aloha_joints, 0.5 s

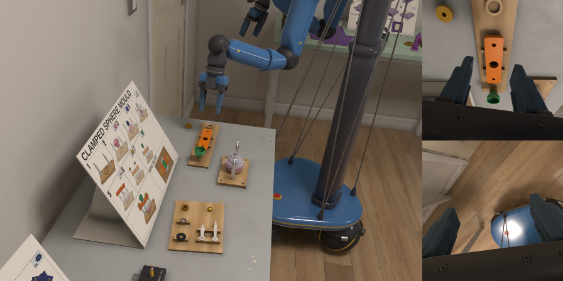R joints -24 1 124 0 -107 -143, 442 -54 973, 28 13 -95, -20 -96 -19, 94. L joints 62 3 109 -13 -100 38, 228 602 909, -9 29 -95, -97 -25 2, 50. Torso joints 732. Base. Camera -470 1726 1623, 44 -72 -54, -83 -55 6
[1.089, 0.053, 1.909, -0.221, -1.741, 0.664, 0.54, -0.418, 0.025, 2.157, 0.003, -1.868, -2.496, 1.00, 0.732, 0.000, 0.000, 0.000]

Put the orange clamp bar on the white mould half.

[1.158, 0.105, 1.701, -0.259, -1.558, 0.813, 0.54, -0.417, 0.024, 2.157, 0.002, -1.868, -2.497, 1.00, 0.732, 0.000, 0.000, 0.000]
